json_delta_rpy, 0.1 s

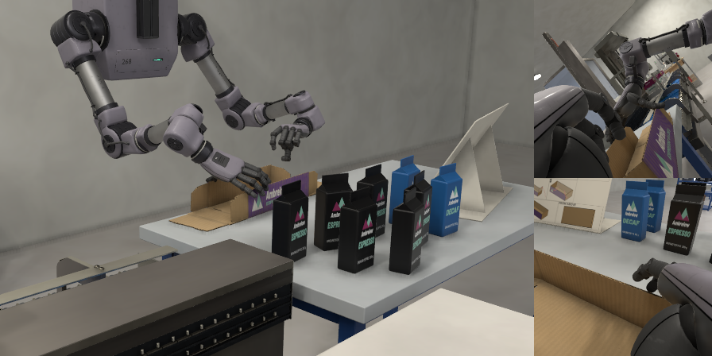R 579 -75 863, -15 54 -83, 94 33 4, 96, tips 14 -38 106, 29 132 105, 5 133 106, -19 133 102, -45 126 81. L 485 197 895, 18 -61 -77, -20 75 -64, 33, tips 16 -13 111, 24 -80 112, 5 -43 74, -11 -40 67, -27 -38 60. Base. Camera 1880 -1417 1354, -65 72 -24, 74 67 3

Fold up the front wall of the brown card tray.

{"right": {"position": {"x": 0.8, "y": 1.5, "z": 2.3}, "rotation": {"roll": 0.6, "pitch": -1.0, "yaw": 0.6}, "little": {"little_x": 0.0, "little_y": -0.9, "little_z": 2.1}}, "left": {"position": {"x": -3.8, "y": -20.1, "z": -5.5}}}
